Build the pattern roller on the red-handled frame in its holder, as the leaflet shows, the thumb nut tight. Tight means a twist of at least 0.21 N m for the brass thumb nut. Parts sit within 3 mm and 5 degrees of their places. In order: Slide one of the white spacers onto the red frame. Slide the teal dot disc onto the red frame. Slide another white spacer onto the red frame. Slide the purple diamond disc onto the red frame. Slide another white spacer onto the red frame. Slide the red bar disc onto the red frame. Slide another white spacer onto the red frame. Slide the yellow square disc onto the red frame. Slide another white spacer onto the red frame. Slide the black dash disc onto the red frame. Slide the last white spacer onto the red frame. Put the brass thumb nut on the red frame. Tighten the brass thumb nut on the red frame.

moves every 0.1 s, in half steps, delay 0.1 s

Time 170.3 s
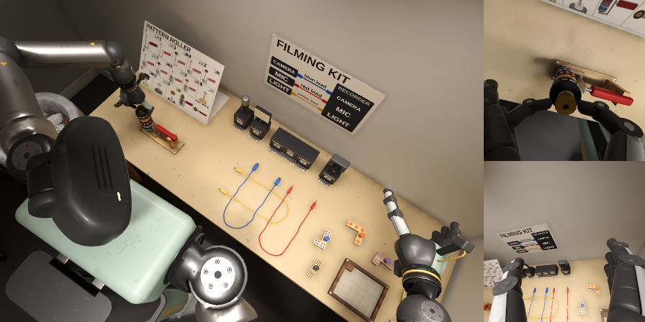C567 R603657283538539584586520453126t500425645i523574647m500574647r477574647e529658169 L407767412500600500596500473036t500528629i523399631m500474631r477403634e349662383

L498498498500384500500
L498500496500384500500i500498498r500495495
L500498496500384500500
L500498498500386500500
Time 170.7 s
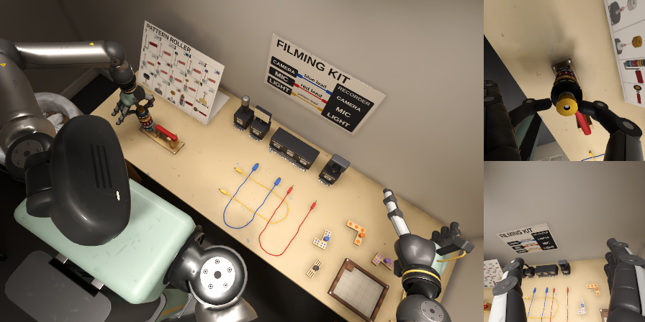C567 R603657283538539584586520453126t500425645i523574647m500574647r477574647e529657169 L408767412500600500582500557035t500527629i523400631m500474631r477402634e348663383

L500498498500384500500e500504502
L500498498500384500500
L500498498500382500500
L498500500500384500500e500502502
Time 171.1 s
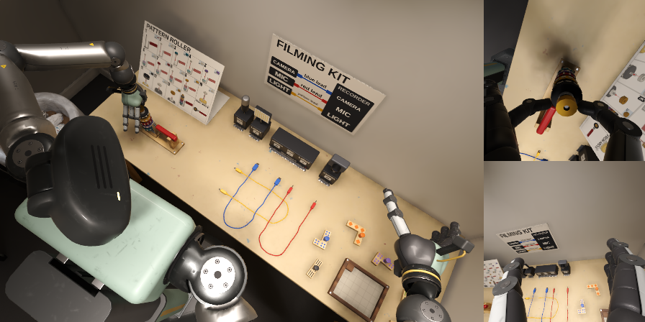C567 R603657283538539584586520453126t500425645i523574647m500574647r477574647e529657169 L408766412500600500509500600035t500527629i523399631m500474631r477402633e348665383

L498500500500384500500
L500498498500384500500
L500498498500384500500
L500500500500384500500e500500500
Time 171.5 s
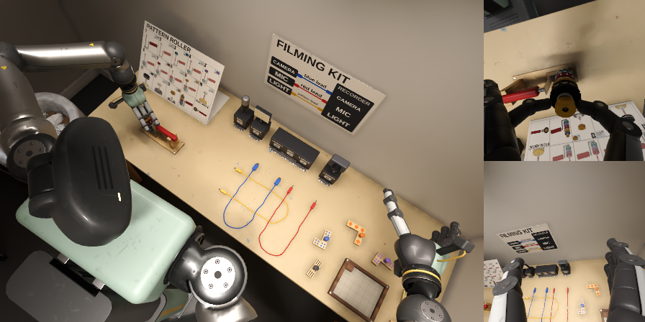C567 R603657283538539584586520453126t500425645i523574647m500574647r477574647e529658169 L408767412500600500430500572035t500527629i523399631m500474631r477402633e348666383

L498498500500382500500
L500498500500382500500
L498500500500384498500
L498500498500384498500
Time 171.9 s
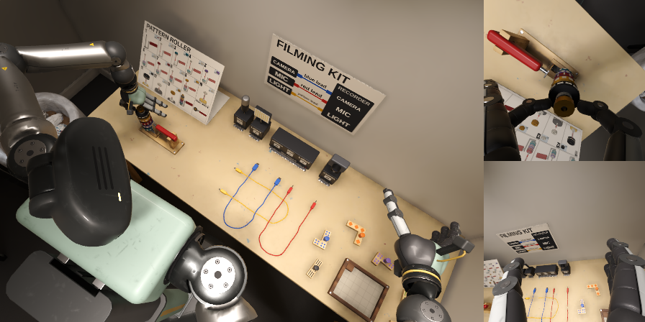C567 R603657283538539584586520453126t500425645i523574647m500574647r477574647e529658169 L408767412500600500400500493035t500527629i523399631m500474631r477402633e348667383

L498498498500382500500e500500500
L498498500498386500500t500498500i500498498m500502500
L500498500500382500500t500495500m500505500
L498500498500386500500
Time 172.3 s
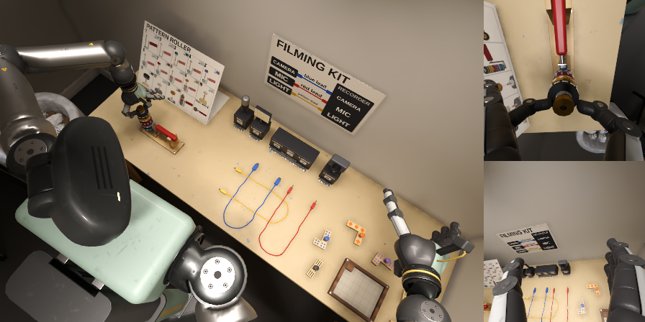C567 R603657283538539584586520453126t500425645i523574647m500574647r477574647e529658169 L408766413500600500442500419034t500527629i523399631m500475631r477402633e348668382

L498498498500404500500t500496500m500505500
L496498498500432500500t500497500m500499500
L498500498500466500500t500501499m500502499
L498500500500500500500t500499498i500500499m500507497r500497498
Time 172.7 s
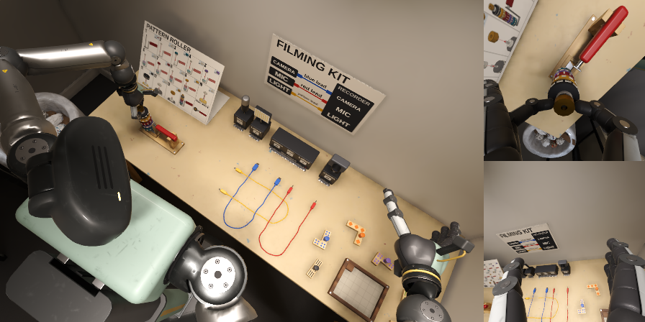C567 R603657283538539584586520453126t500425645i523574647m500574647r477574647e529658169 L408767412500600500501500400028t500523630i523400631m500477631r477402633e347670382

L500498500500536498500t500497497i500503503m500511495r500501501e502492502
L500498498500564498500t500496497i500506505m500511495r500504503
L500498498502586500500t500494498i500506505m500510496r500507505
L500498496502604500500i500506504m500510496r500507505
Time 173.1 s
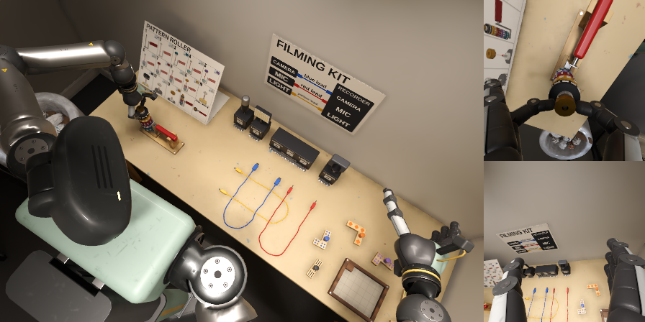C567 R603657283538539584586520453126t500425645i523574647m500574647r477574647e529658169 L408767413500600500469500405025t500523628i523404635m500480630r477404635e347669382

L500498496500612500500i500505503r500507504
L500498496500612500500i500504503r500507504e506490504
L500498498500614500500i500506504r500507504
L500498498500614500500t500494497i500505503r500507504
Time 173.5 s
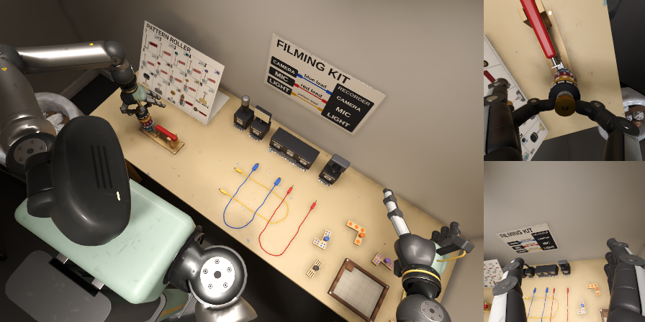C567 R603657283538539584586520453126t500425645i523574647m500574647r477574647e529657169 L408767412500600500409500459025t500523629i523410639m500481630r477413640e348668382

L498498496500616500500i500501501r500507504
L498498496502616500500i500501500
L498498498502614500500e504490504
L498498498500614500500
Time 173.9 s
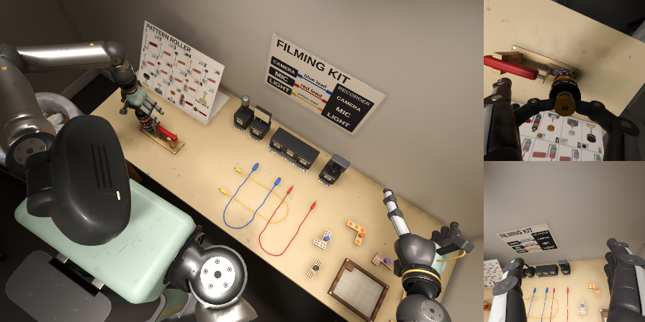C567 R603657283538539584586520453126t500425645i523574647m500574647r477574647e529657169 L408767412500600500409500542025t500523628i523415642m500481630r477420645e348667382

L498498498500612500500i500503501
L496498498500612500500i500504502
L496498498500614500500t500494498i500505502
L496498498500614500500e502490502
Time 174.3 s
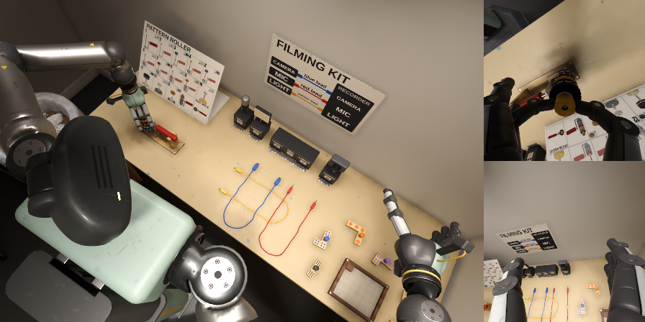C567 R603657283538539584586520453126t500425645i523574647m500574647r477574647e529657169 L408767412500600500471500596025t500523628i523418643m500480630r477421645e348666383

L498498500500614500500i500504501
L498498500500614500500
L496500500500614498500
L496498500500612498500e498490500
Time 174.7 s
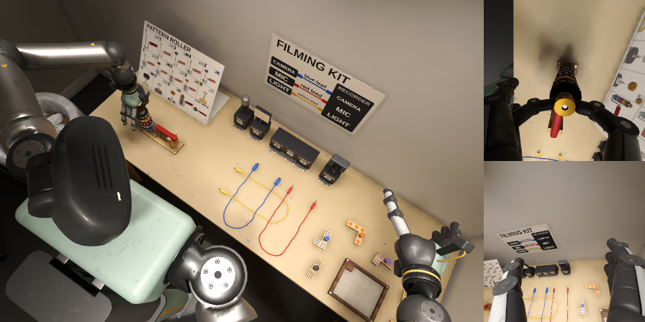C567 R603657283538539584586520453126t500425645i523574647m500574647r477574647e529657169 L408767412500600500554500584025t500523628i523423645m500480631r477421645e349664383

L496498498502612500500
L498498498502614500500
L498498500500616500500
L498500500500614500500e504488502
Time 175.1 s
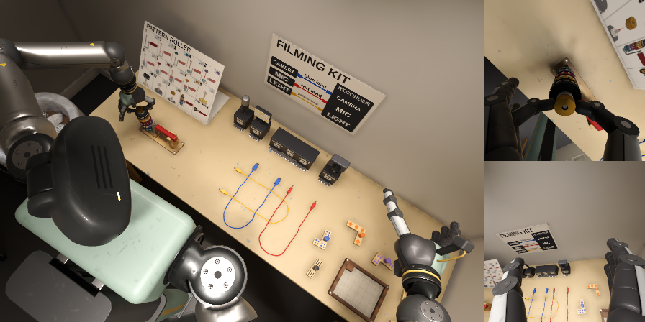C567 R603657283538539584586520453126t500425645i523574647m500574647r477574647e529657169 L407767412500600500599500515025t500523629i523423645m500480631r477421645e349663383

L498498500500612500500
L500498500500610500500t500496498m500508496
L500500500500594500500t500499499m500503499
L498498498500570500500t500501500m500500501
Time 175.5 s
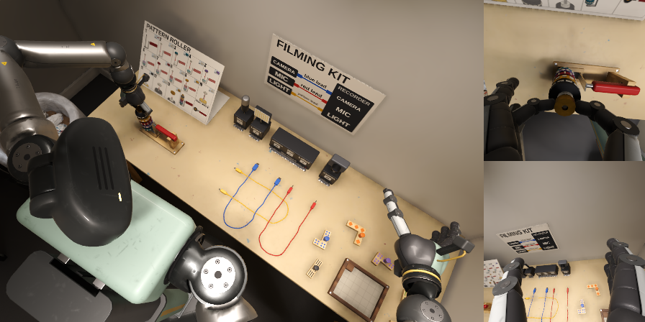C567 R603657283538539584586520453126t500425645i523574647m500574647r477574647e529658169 L408767413500600500579500439025t500523629i523423645m500480630r477421645e349661383

L498498496500540500500m500499500
Lt500501500
Lt500501500m500499499
Lt500503500i500495498m500497499r500496498
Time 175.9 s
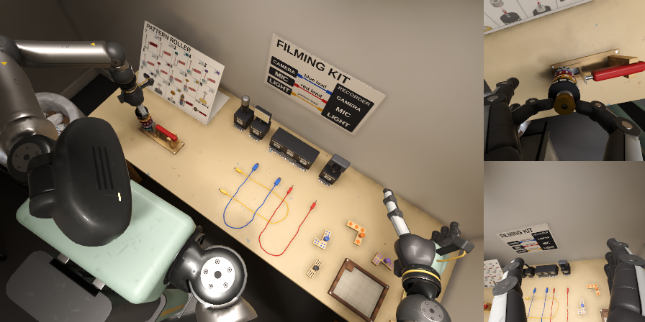C567 R603657283538539584586520453126t500425645i523574647m500574647r477574647e529658169 L408767412500600500562500421029t500524629i523423645m500478631r477421645e350661384

Lt500504500m500495499
Lt500503500m500496500
L498498500500496500500i500490495m500498500r500490494
L498498500500480500500i500485491r500487492
L498500498500460500500i500484490r500485490
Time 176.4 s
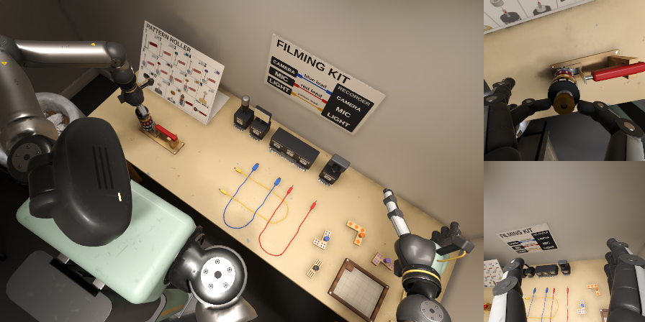C567 R603657283538539584586520453126t500425645i523574647m500574647r477574647e529658169 L408767412500600500563500422036t500527628i523416642m500474630r477415642e350661384

L498500498500428500500i500488492e498502500
L498498498500398500500i500493494r500495495
L500498498500388500500i500497497r500496496
L498500496500384500500i500496497e498506498
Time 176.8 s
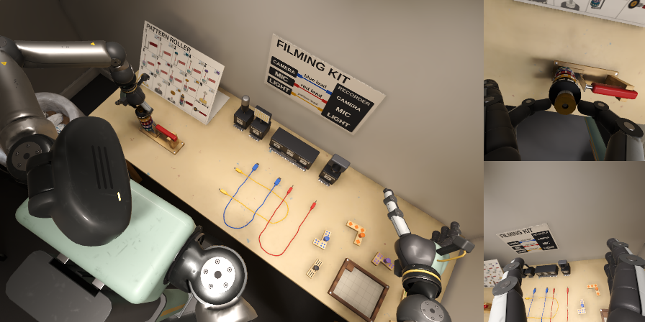C567 R603657283538539584586520453126t500425645i523574647m500574647r477574647e529658169 L408767412500600500593500462036t500528628i523400632m500474630r477402633e349662383

L498498498502384500500i500496496r500493494
L498498498500382500500
L500500498500386500500r500496496e500504500
L500500498500386500500
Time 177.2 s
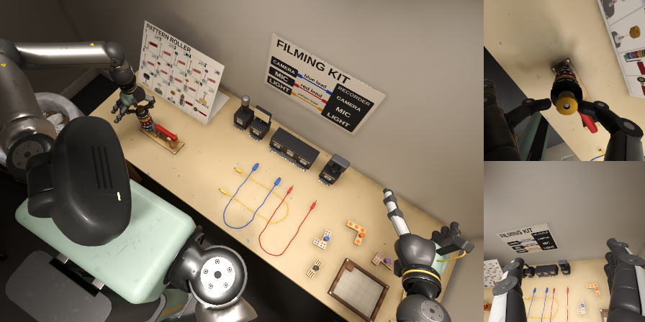C567 R603657283538539584586520453126t500425645i523574647m500574647r477574647e529658169 L407767412500600500588500547036t500528629i523398630m500474630r477399630e348664383

L500498498500386500500
L498498498500384500500
L500498500500384500500e500502500
L500500500500384500500
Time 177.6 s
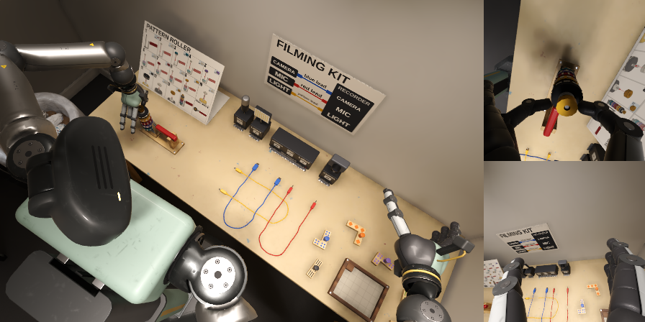C567 R603657283538539584586520453126t500425645i523574647m500574647r477574647e529658169 L408767412500600500522500598036t500528629i523397629m500474630r477398629e348665383

L500498500500386500500
L498498498500384500500
L498500498500386500500e502502502
L500500498500384500500
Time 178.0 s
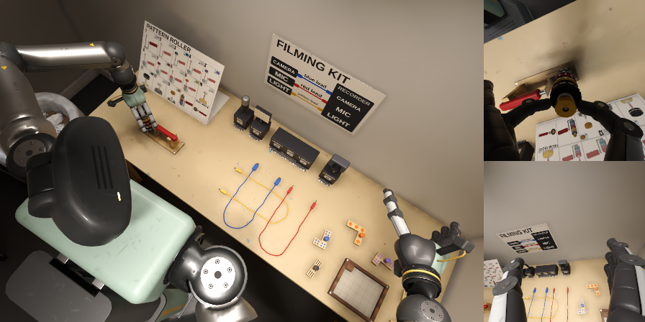C567 R603657283538539584586520453126t500425645i523574647m500574647r477574647e529658169 L408767412500600500440500580036t500528629i523397629m500474630r477398629e348666382

L502498500500384498500
L500498500500384498500
L498498500500386500500
L496500498498384500500e502500502
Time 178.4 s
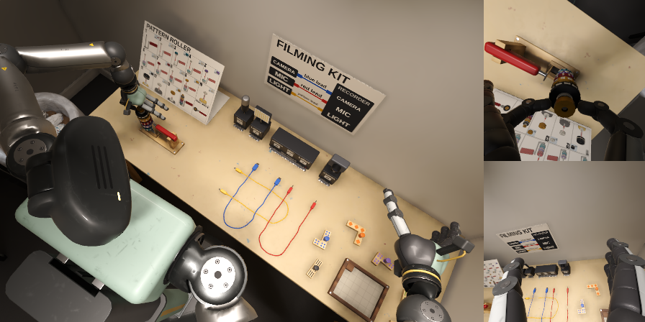C567 R603657283538539584586520453126t500425645i523574647m500574647r477574647e529657169 L408767412500600500400500505036t500528629i523397629m500474630r477398629e348667382

L498500498498384500500
L498498500500384500500
L498498498500384500500
L498498500500386500500
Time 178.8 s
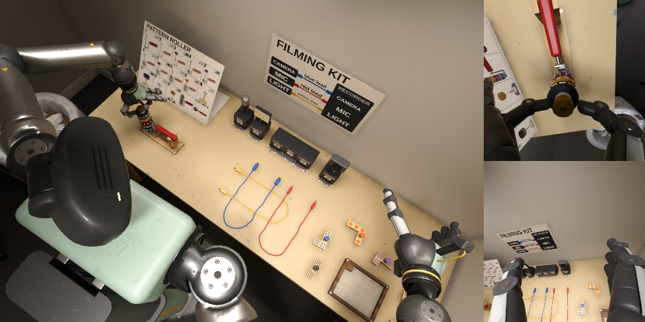C567 R603657283538539584586520453126t500425645i523574647m500574647r477574647e529658169 L408767412500600500431500428036t500528629i523397629m500474630r477398629e348668382

L498498500500406500500
L498500498500428500500e500498500
L498500498500454500500
L498498500500474500500
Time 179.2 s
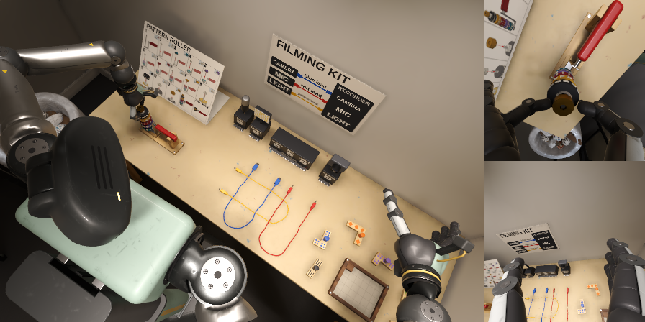C567 R603657283538539584586520453126t500425645i523574647m500574647r477574647e529658169 L408767412500600500495500400036t500528629i523397629m500474630r477398629e347669382

L498498498500488500500
hold
hold
hold
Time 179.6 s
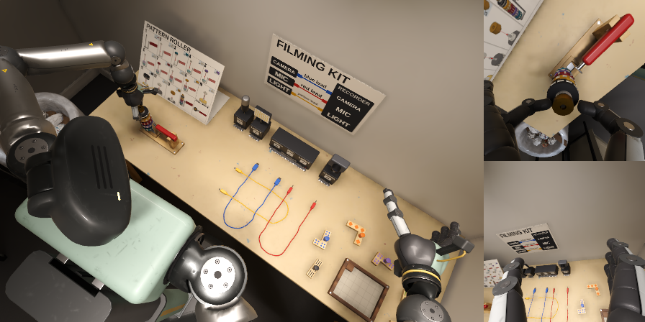C567 R603657283538539584586520453126t500425645i523574647m500574647r477574647e529657169 L408767412500600500508500400036t500528629i523397629m500474630r477398629e347669382

L498500500t500499500i500500501m500501500
L496500502t500497500i500502502m500505499r500502502
Li500500501m500503500r500499500
Lt500496500m500504500
Lt500496501m500504501
Lt500497500m500504500
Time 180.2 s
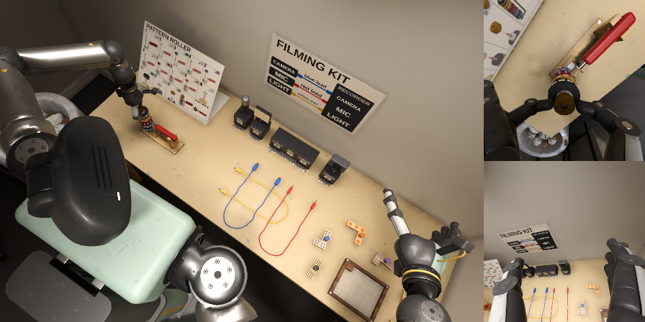C567 R603657283538539584586520453126t500425645i523574647m500574647r477574647e529657169 L407767413500600500507500400030t500525629i523397629m500477630r477397629e347669382

Lt500497500m500499500
Lt500500499m500502499r500501501
Lt500498498i500501501m500507497r500504503
Lt500496497i500504504m500511495r500506505
Li500507506r500506505
Lt500494498i500507506m500510496r500506505
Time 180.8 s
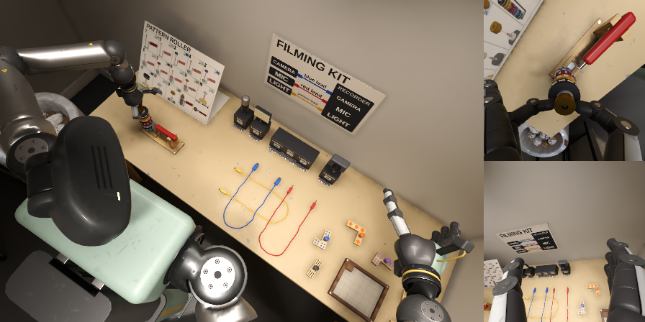C567 R603657283538539584586520453126t500425645i523574647m500574647r477574647e529657169 L407767413500600500507500400025t500523628i523400632m500480630r477401632e347669382

Li500506505r500506505
Li500505504r500507505
Li500504503r500507505
Lm500510496
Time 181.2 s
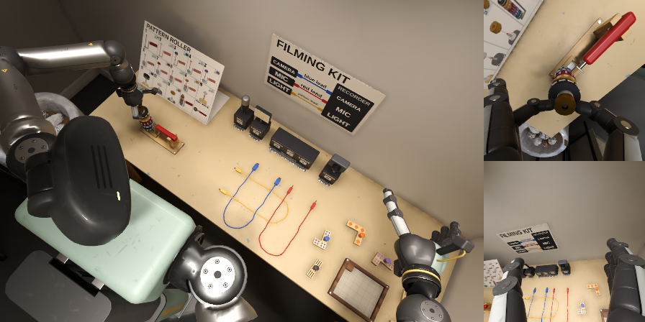C567 R603657283538539584586520453126t500425645i523574647m500574647r477574647e529657169 L407767413500600500507500400025t500523629i523408638m500480630r477407637e347669382

L500498498502502500500r500504503
L500498498502514500500
L500498498500530500500r500500499
L500498498500550500500
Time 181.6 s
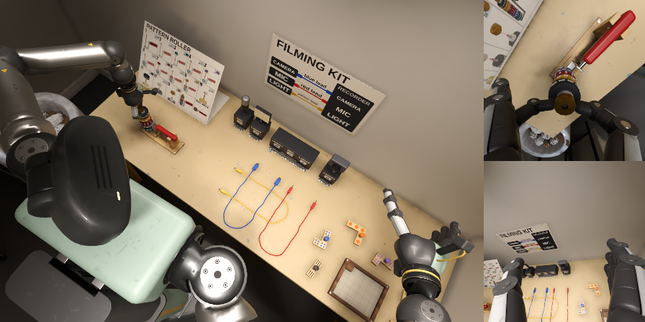C567 R603657283538539584586520453126t500425645i523574647m500574647r477574647e529657169 L407767413500600500503500400025t500523629i523411640m500480630r477413641e347669382

L500498498500570500500
L500498498500590500500
L500498498500600500500e502488502
L498498496500606500500
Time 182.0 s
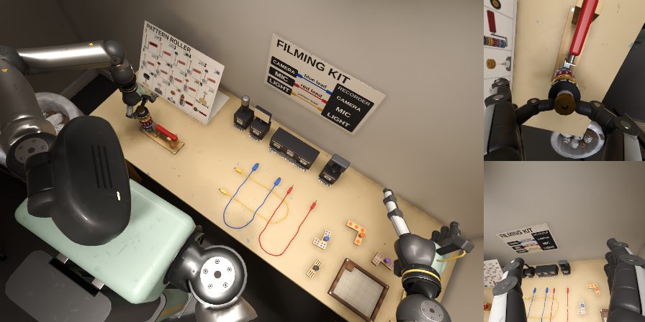C567 R603657283538539584586520453126t500425645i523574647m500574647r477574647e529657169 L408767413500600500454500411025t500523629i523411640m500480630r477416643e347669382

L500498496500608500500
L500498496500608500500
L500498498500608500500
L498498498500608500500
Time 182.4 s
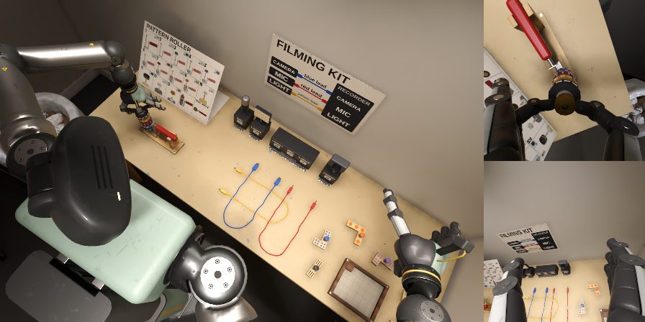C567 R603657283538539584586520453126t500425645i523574647m500574647r477574647e529658169 L408767413500600500404500472024t500523629i523411640m500481630r477417643e348668382

L498498498500608500500e500488500
L496498498500608500500
L496498498500608500500
L496500498500608498500
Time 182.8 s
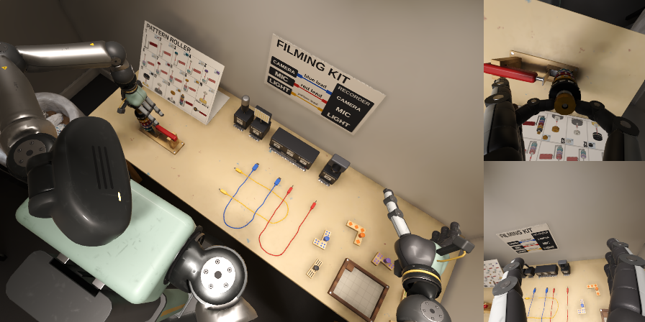C567 R603657283538539584586520453126t500425645i523574647m500574647r477574647e529658169 L408767412500600500413500550025t500523629i523411640m500480630r477417643e348666383

L496500498502606498500t500496498m500508497r500496497
L496498498502590500500t500499499m500503499r500498499e502492502
L498498498500568500500t500501500m500500501r500499500
L498500500500540500500m500499500
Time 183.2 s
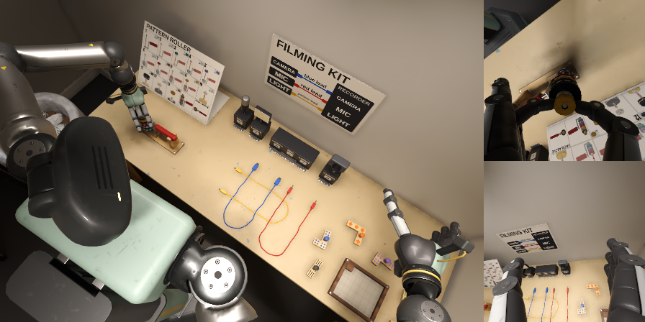C567 R603657283538539584586520453126t500425645i523574647m500574647r477574647e529657169 L408767412500600500471500596025t500523629i523411640m500480631r477417644e348666382

Lt500501500
L496500498500502500500t500501500m500499499
Lt500504500i500498498m500497499r500497498
L498498498t500505500m500496499
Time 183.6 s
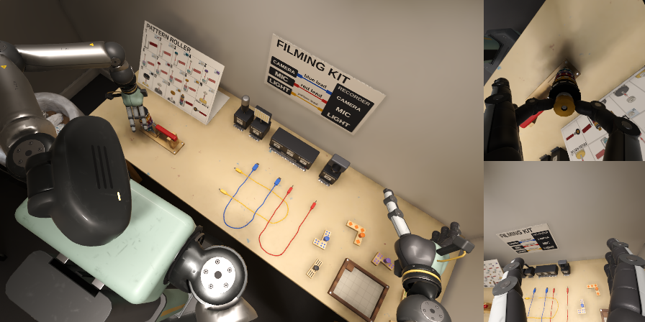C567 R603657283538539584586520453126t500425645i523574647m500574647r477574647e529657169 L407767412500600500489500599028t500524629i523411640m500478631r477416643e348665383

hold
Lt500502500r500500501
Lt500499500i500495497m500500501r500492495
L500498498500502500500i500488492m500501500r500490493
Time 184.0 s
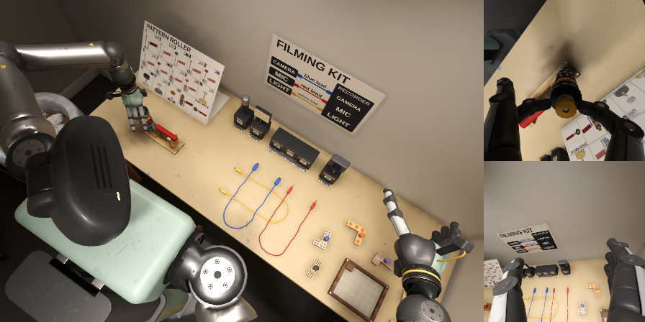C567 R603657283538539584586520453126t500425645i523574647m500574647r477574647e529657169 L407767412500600500488500599036t500528628i523413641m500474630r477413641e348665383

L502498496500506500500t500497500i500484488m500501500r500485488
Lt500495501m500504500
Lt500500501m500505500
Lt500501500m500505500
